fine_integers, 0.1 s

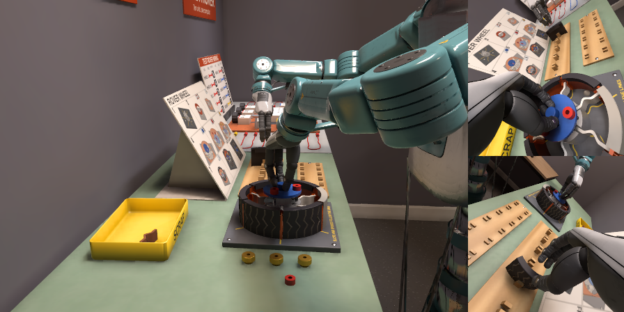R 494 -358 93, 0 0 -100, 1 100 0, 24, tips 15 27 125, 24 66 125, 7 66 125. L 435 54 88, 1 -1 -100, -56 83 -1, 14, tips 16 -32 124, 24 -62 125, 7 -60 125. Base. Camera 421 888 387, 13 -95 -27, -99 -13 -2
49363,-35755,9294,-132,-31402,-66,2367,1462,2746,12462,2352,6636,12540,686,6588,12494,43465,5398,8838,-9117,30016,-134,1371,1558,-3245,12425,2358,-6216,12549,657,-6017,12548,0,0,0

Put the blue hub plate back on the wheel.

49350,-35752,9317,-133,-31402,-66,2361,1470,2756,12462,2347,6675,12539,687,6583,12497,43465,5398,8538,-9112,30021,-136,43,1653,-4613,12025,2227,-5517,12347,629,-5320,12265,9,-1,0
